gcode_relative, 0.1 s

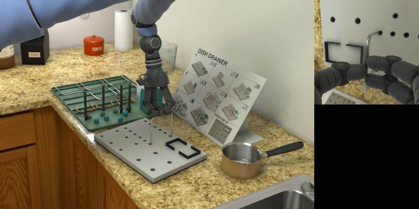R 683 -389 127, -8 -29 -95, 22 93 -30, 0, tips 0 -12 158, 15 9 160, -15 9 160. Base. Camera -488 -1189 839, 74 52 -43, 59 -81 4

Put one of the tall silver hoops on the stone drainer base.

G91 G1 X0.0 Y0.0 Z0.0 A0.3 B-0.1 C0.0 S0.0
